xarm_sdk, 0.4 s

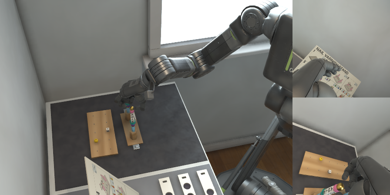R 387 -436 157, 0 1 -100, 55 -84 -1, 16, tips 17 25 107, 17 69 108, 6 43 74, -10 40 66, -21 39 59. L 510 105 387, -5 -98 -18, -100 5 1, 96, tips 15 12 123, 21 -106 124, 4 -106 125, -13 -107 122, -28 -104 102. Base. Camera 944 234 1088, -48 -51 -71, -73 69 0
right.set_servo_cartesian([387.1, -435.8, 157.0, -179.7, -0.5, 33.2])
right.set_gripper_position(138)
right.move_thumb(17.4, 25.4, 106.8)
right.move_index(17.1, 68.6, 107.8)
right.move_middle(6.3, 43.4, 73.9)
right.move_ring(-9.9, 40.2, 65.9)
right.move_little(-21.5, 39.0, 59.2)
left.set_servo_cartesian([510.1, 105.4, 386.8, 176.7, -79.9, -89.6])
left.set_gripper_position(850)
left.move_thumb(15.0, 12.0, 123.1)
left.move_index(21.1, -105.6, 124.2)
left.move_middle(4.0, -106.2, 125.3)
left.move_ring(-12.6, -106.9, 121.5)
left.move_little(-28.1, -104.4, 102.2)
base.move(0.0, 0.0, 0.0)

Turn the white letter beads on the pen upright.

right.set_servo_cartesian([387.4, -433.9, 156.4, -179.7, 0.1, 9.2])
right.set_gripper_position(141)
right.move_thumb(17.5, 25.3, 106.8)
right.move_index(17.1, 68.5, 107.8)
right.move_middle(6.3, 43.4, 73.6)
right.move_ring(-9.9, 40.1, 65.9)
right.move_little(-21.2, 39.0, 59.3)
left.set_servo_cartesian([510.6, 105.4, 386.7, 176.4, -80.0, -89.4])
